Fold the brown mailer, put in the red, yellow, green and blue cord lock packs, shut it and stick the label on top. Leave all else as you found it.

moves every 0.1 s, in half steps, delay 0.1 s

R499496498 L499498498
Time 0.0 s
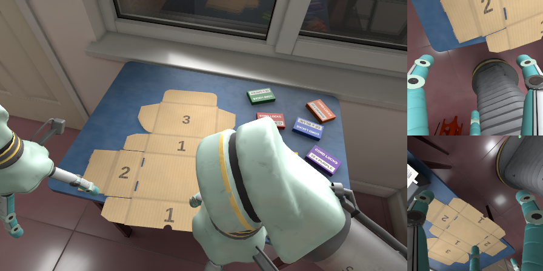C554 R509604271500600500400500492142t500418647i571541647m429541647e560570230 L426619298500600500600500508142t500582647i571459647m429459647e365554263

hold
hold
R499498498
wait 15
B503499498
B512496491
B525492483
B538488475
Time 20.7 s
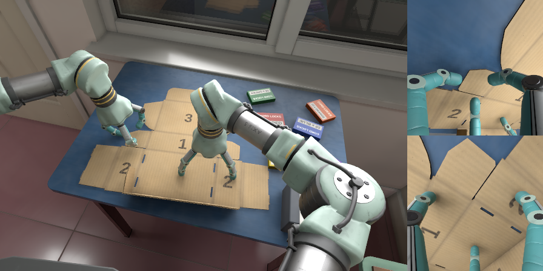C554 R506652336500600501494501400142t500422646i569540646m430539646e552588283 L450652358524597497559488580046t500531633i527484633m473484633e384584313

R502534492 L532506496
L519500497
L511498497i498502500
L509496498i496503500
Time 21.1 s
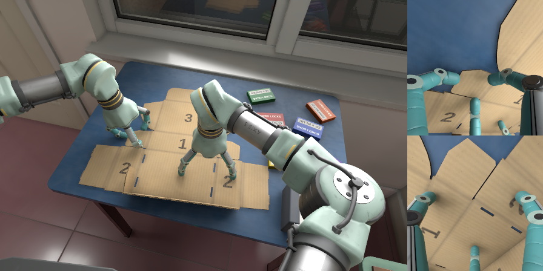C554 R506652336500600501494501400142t500422646i569541646m431540646e552588283 L453653358523597497559488580049t500531633i530482633m473484633e388586313

L507492498i495504500
L507486498
L509478496i493505499
L511468497i492506498
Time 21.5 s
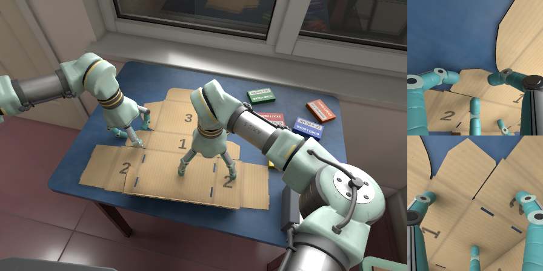C554 R506652336500600501494501400142t500422646i570541646m431540646e552588283 L453652358523597497559488580049t500531633i531482634m473484633e388585313

L519458497i491506497
L526454495i490507496
L533454494i489508495
L533460494
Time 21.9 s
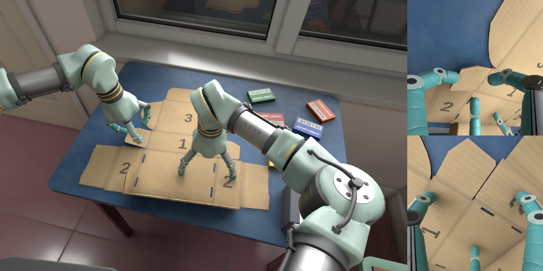C554 R506652336500600501494501400142t500422646i570541646m431540646e552588283 L455645357523597498558488580050t500531633i531481634m473484633e389581314

L516474496i488509495
L494488498i489509496
L477500500
L470502502
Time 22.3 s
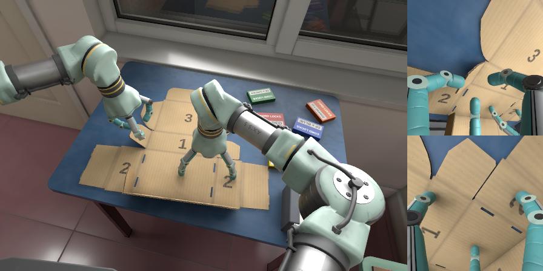C554 R506652336500600501494501400142t500422646i570541646m431540646e552588283 L456642357523597497559488580041t500531633i521488630m473484633e390579314

L477500502i503498502
Li507495503
Li507495503
hold
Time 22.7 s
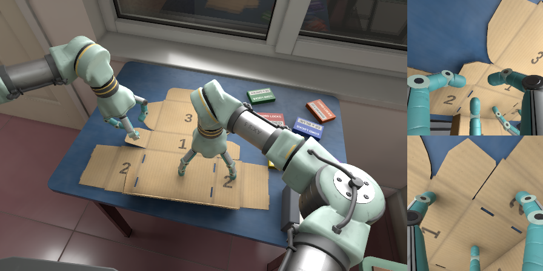C554 R506652336500600501494501400142t500422646i569541646m431540646e552588283 L453643357524597497559488580043t500531633i524487631m473484633e386579314

Li502498501
hold
L496510501
L489530501
L483552502
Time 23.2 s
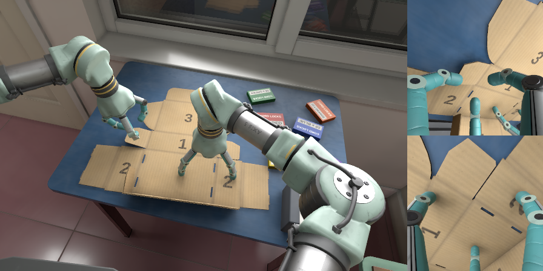C554 R506652336500600501494501400142t500422646i569541646m431540646e552588283 L453644357524597497559488580046t500531633i527485633m473484633e386580314

L479562502501502498500
L489556501
L507534498500502500500
L524516496501500502500
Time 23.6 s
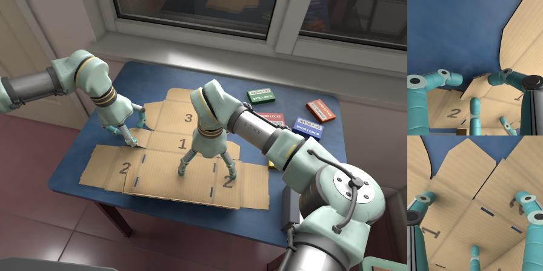C554 R506652336500600501494501400142t500422646i569541646m431540646e552588283 L450653358524597497559488579046t500531633i527485633m473484633e384585313

L535504495501500504500
L539490494
L541472495501500504500
L550454493
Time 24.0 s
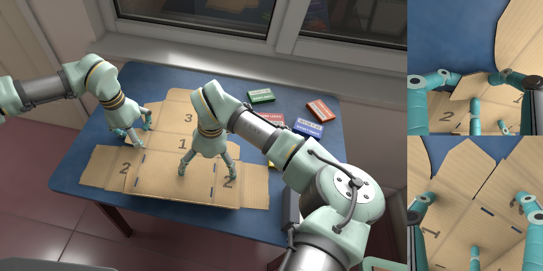C554 R506652336500600501494501400142t500422646i569541646m431540646e552588283 L456652357522597497560488579046t500531633i527485633m473484633e390585313

L560448492500500500500
L575454489500500494500
L586470488498500485500
L586494488497500481500
